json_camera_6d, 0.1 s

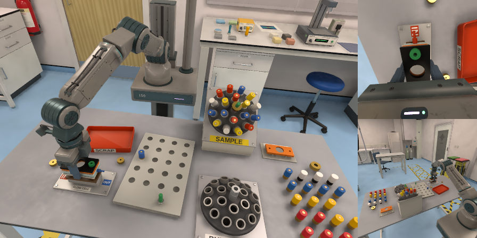R -317 159 698, -5 77 63, 13 -62 77, 52. Camera 653, 5 -77 -63
{"arm": {"position": [-0.317, 0.159, 0.698], "rotation": [-0.991, -0.118, 0.066, 0.125, -0.622, 0.773], "gripper": 0.052}}

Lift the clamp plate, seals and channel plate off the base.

{"arm": {"position": [-0.316, 0.146, 0.687], "rotation": [-0.991, -0.118, 0.066, 0.125, -0.621, 0.774], "gripper": 0.044}}
